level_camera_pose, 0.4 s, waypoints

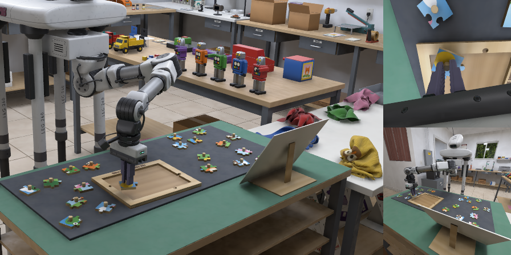R -160 676 1422, -1 100 1, -78 -2 63, 10. Base. Camera 750, 2 33 94, 100 -5 0
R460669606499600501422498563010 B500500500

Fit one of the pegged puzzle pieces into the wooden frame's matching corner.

R466672606499600500404499527000 B499500500
